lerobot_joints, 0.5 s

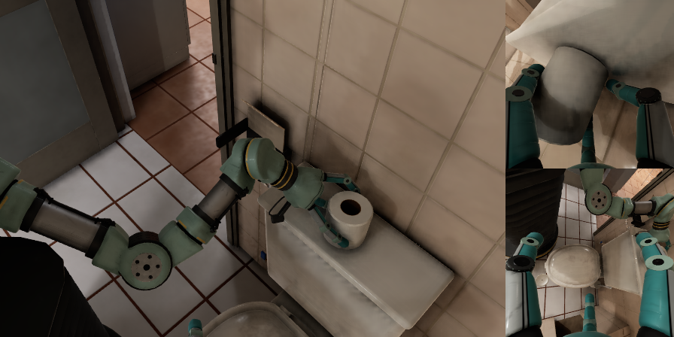R joints 80 42 -58 97 153 -102 70, 462 -93 526, -20 71 -68, 94 34 7, 142, tips 0 -82 147, 71 41 147, -71 41 147. L joints 56 -14 46 82 145 92 75, 745 304 374, 81 -9 -58, -45 55 -70, 85, tips 0 36 147, 69 -38 146, -29 -21 146. Torso joints 207. Camera 562 -265 1207, -1 63 -78, 100 2 0
{"right_j1.pos": 80.5, "right_j2.pos": 41.6, "right_j3.pos": -58.1, "right_j4.pos": 97.3, "right_j5.pos": 153.2, "right_j6.pos": -101.8, "right_j7.pos": 69.6, "right_grip.pos": 100, "right_thumb_x.pos": 0.0, "right_thumb_y.pos": -81.8, "right_thumb_z.pos": 146.7, "right_index_x.pos": 70.7, "right_index_y.pos": 40.8, "right_index_z.pos": 146.7, "right_middle_x.pos": -70.7, "right_middle_y.pos": 40.8, "right_middle_z.pos": 146.7, "left_j1.pos": 56.3, "left_j2.pos": -13.6, "left_j3.pos": 45.9, "left_j4.pos": 82.0, "left_j5.pos": 145.2, "left_j6.pos": 92.0, "left_j7.pos": 74.7, "left_grip.pos": 60, "left_thumb_x.pos": 0.0, "left_thumb_y.pos": 36.4, "left_thumb_z.pos": 147.3, "left_index_x.pos": 69.4, "left_index_y.pos": -38.4, "left_index_z.pos": 146.4, "left_middle_x.pos": -28.7, "left_middle_y.pos": -21.1, "left_middle_z.pos": 145.8, "t1.pos": 207.3}

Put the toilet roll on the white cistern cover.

{"right_j1.pos": 80.5, "right_j2.pos": 41.6, "right_j3.pos": -58.1, "right_j4.pos": 97.3, "right_j5.pos": 153.2, "right_j6.pos": -101.8, "right_j7.pos": 69.6, "right_grip.pos": 100, "right_thumb_x.pos": 0.0, "right_thumb_y.pos": -81.8, "right_thumb_z.pos": 146.7, "right_index_x.pos": 70.7, "right_index_y.pos": 40.8, "right_index_z.pos": 146.8, "right_middle_x.pos": -70.7, "right_middle_y.pos": 40.8, "right_middle_z.pos": 146.8, "left_j1.pos": 56.5, "left_j2.pos": -13.6, "left_j3.pos": 45.9, "left_j4.pos": 82.0, "left_j5.pos": 144.9, "left_j6.pos": 92.3, "left_j7.pos": 74.7, "left_grip.pos": 49, "left_thumb_x.pos": 0.0, "left_thumb_y.pos": 36.4, "left_thumb_z.pos": 147.3, "left_index_x.pos": 60.0, "left_index_y.pos": -35.1, "left_index_z.pos": 149.3, "left_middle_x.pos": -20.5, "left_middle_y.pos": -20.7, "left_middle_z.pos": 144.0, "t1.pos": 207.2}
